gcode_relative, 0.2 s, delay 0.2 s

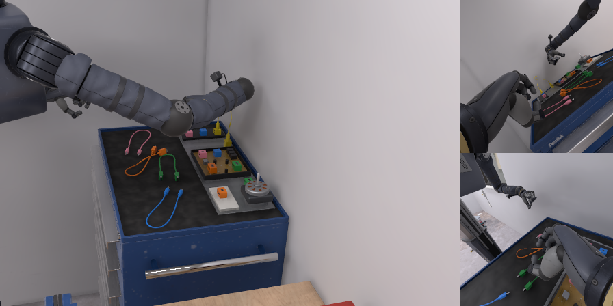R 481 -215 162, -70 12 -71, 8 99 9, 11, tips 17 28 106, 18 65 108, 6 44 74, -10 40 66, -22 39 59. L 367 114 123, 50 -55 -67, -45 50 -74, 8, tips 17 -30 106, 18 -64 108, 6 -43 74, -10 -40 66, -21 -39 60. Base. Camera -523 -1375 841, 65 61 -45, 70 -71 6

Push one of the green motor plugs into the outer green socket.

T1 G91 G1 X-3.1 Y-1.1 Z-20.4 A-0.1 B-4.0 C11.9 S11.3
T2 G91 G1 X0.0 Y0.0 Z0.0 A0.0 B0.0 C0.0 S8.9
